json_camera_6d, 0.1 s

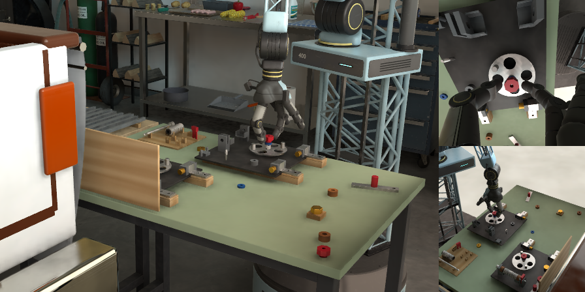R 154 -36 1986, -3 95 32, 70 -21 68, 39, tips 0 -32 176, 30 124 157, 0 30 178, -30 124 157. Base. Camera 674, 2 -95 -32
{"arm": {"position": [0.154, -0.036, 1.986], "rotation": [-0.711, -0.245, 0.659, 0.703, -0.209, 0.680], "gripper": 0.039, "thumb": [0.000, -0.032, 0.176], "index": [0.030, 0.124, 0.157], "middle": [0.000, 0.030, 0.178], "ring": [-0.030, 0.124, 0.157]}, "base": [0.000, 0.000, 0.000]}

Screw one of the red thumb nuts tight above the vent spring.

{"arm": {"position": [0.154, -0.036, 1.986], "rotation": [-0.851, -0.186, 0.491, 0.525, -0.263, 0.810], "gripper": 0.039, "thumb": [0.000, -0.032, 0.176], "index": [0.030, 0.124, 0.157], "middle": [0.000, 0.029, 0.177], "ring": [-0.030, 0.125, 0.158]}, "base": [0.000, 0.000, 0.000]}
